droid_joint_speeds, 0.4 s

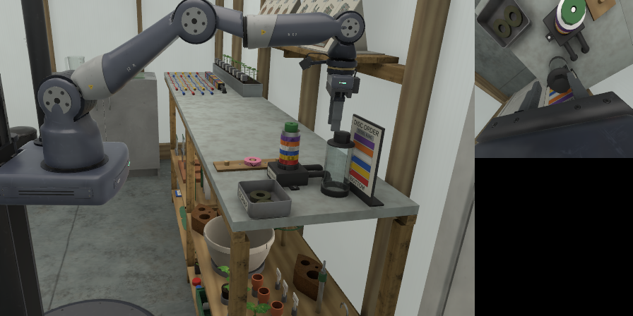R joints 5 64 21 0 95 5, 711 -54 189, 0 0 -100, 17 99 0, 54. Torso joints 544. Base. Camera 414 -975 434, 6 94 -35, 100 -6 4

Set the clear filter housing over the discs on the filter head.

[-0.03, 0.11, -0.19, 0.00, 0.08, 0.02, 0.51, 0.000, 0.000, 0.000, 0.000]
